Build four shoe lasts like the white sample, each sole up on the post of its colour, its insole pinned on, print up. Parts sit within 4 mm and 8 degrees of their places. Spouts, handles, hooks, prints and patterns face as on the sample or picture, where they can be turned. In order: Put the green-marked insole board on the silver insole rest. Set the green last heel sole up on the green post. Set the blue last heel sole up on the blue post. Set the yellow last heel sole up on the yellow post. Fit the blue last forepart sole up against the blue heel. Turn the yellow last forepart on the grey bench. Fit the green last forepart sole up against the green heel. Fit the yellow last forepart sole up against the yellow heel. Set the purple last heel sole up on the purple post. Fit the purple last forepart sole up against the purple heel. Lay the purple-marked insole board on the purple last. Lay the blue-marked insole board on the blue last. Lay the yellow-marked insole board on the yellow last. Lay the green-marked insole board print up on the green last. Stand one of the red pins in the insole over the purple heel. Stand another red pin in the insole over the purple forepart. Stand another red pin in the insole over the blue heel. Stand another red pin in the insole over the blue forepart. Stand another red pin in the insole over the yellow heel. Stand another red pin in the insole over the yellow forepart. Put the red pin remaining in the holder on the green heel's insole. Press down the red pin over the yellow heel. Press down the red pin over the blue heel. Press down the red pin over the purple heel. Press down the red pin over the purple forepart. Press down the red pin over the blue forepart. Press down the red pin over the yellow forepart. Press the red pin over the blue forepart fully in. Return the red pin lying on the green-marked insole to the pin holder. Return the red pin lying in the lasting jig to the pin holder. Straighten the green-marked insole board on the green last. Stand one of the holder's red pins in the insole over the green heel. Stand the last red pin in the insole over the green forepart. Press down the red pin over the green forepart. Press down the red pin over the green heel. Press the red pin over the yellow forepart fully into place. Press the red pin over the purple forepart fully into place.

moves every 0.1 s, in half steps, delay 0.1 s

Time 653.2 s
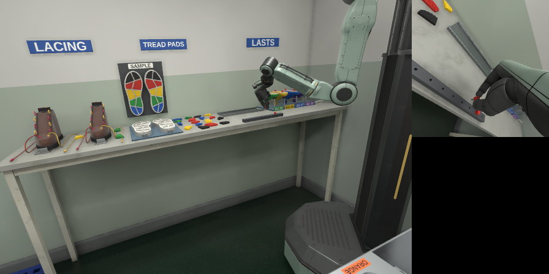C518 R585556545534593515473495596000t519543649i522569651m508553583r487549574e651536479

R520476587501492498500
R522476588500492500500
R523476589502492501500
R523476589502492501500t502506499r500500499
R523476591503492499500
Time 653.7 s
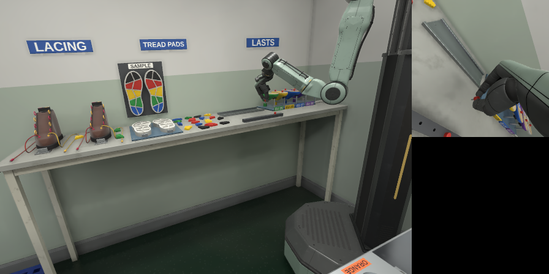C518 R591549567534593516467496594000t519543649i522569651m508553583r487549574e645535485

R523478591503492499500
R522478588502492501500
R522476588502492501500
R523474591502490501500
R523476591502490501500
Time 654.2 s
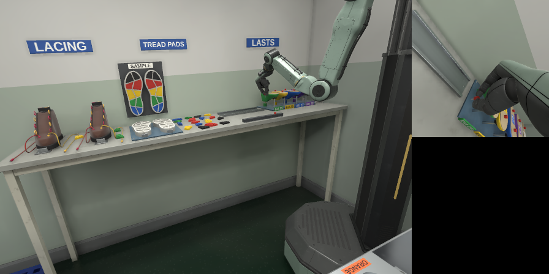C518 R598542594533593519460496591000t520543649i522570651m508553583r487549573e639533498

R522476588502492501500
R522476588503492499500
R522476588501492498500
R521478585500492500500
R519480580502492501500
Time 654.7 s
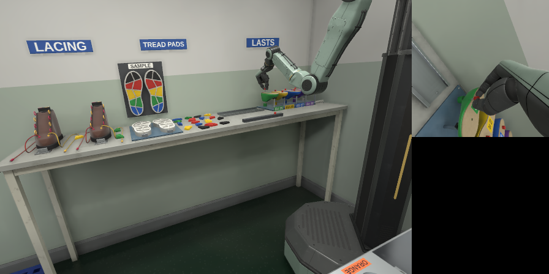C518 R604536619531592521452496588000t520543649i522570651m508553583r487549573e636527516

R514494559
R508508536502498501500
R503520515502498501500
R498524504
R498518499
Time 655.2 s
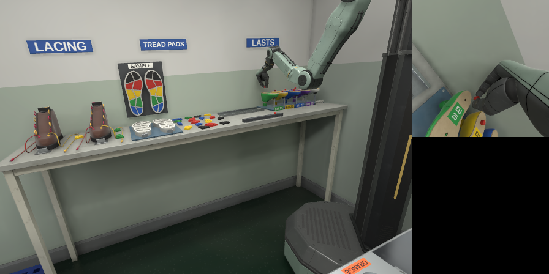C518 R608535633530593523449496586000t520543649i522570651m508553583r487549573e637522525

hold
hold
hold
R499502497498500499500
R499506497495500497500
R498508499
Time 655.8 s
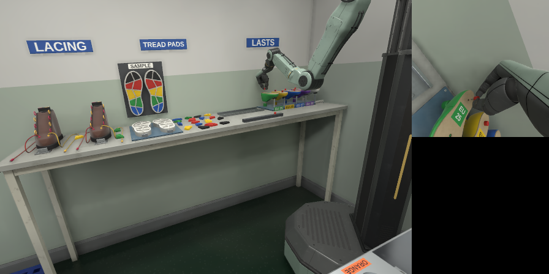C518 R608538633530593523448496586000t520543649i522570651m508553583r487549573e637523524

R498508499
R500506500
R500504500
hold
R500502500
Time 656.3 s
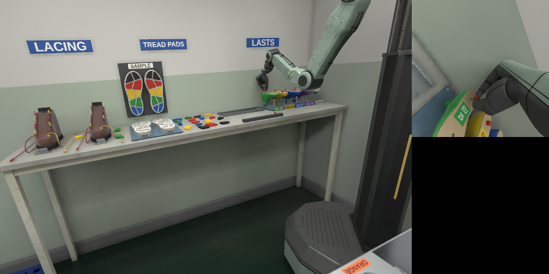C518 R607540633531593521448498586000t520543649i522570651m508553583r487549573e637523524

hold
hold
R501502498
R501504498
R500506500
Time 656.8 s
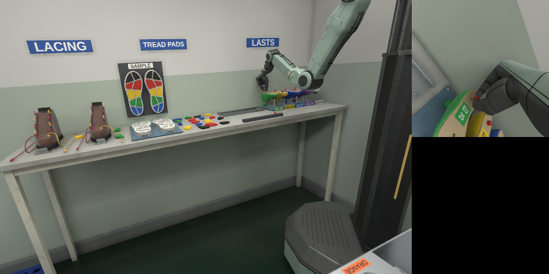C518 R608540633531593521448497586000t520543649i522570651m508553583r487549573e637523524

R500508500
hold
hold
Rt501504499i500496499
R500500500t500501500i500499500
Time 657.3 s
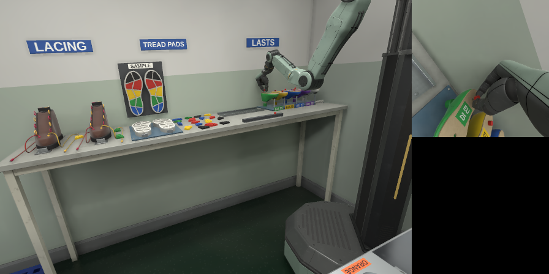C518 R608541633531593521448497586000t520543649i522570651m508553583r487549573e637523524

Rt500499500i500501500
hold
Rt500499500i500501500
Rt500499500i500501500
Rt501497500i500503500
Rt500494499i499506499m500500502r500500502
Rt500495499i499504499m500499504r500499504
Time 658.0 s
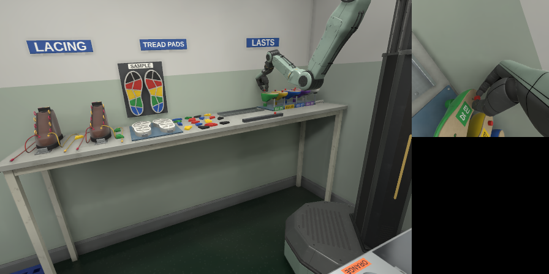C518 R608541633531593521448498586003t520540650i522572651m508553583r487549573e637523524

Rt499498500m500499504r500499505
Rm500500503r500499504
R500496500m500500503r500500503
R500494500t500500499m500501502
R500488500
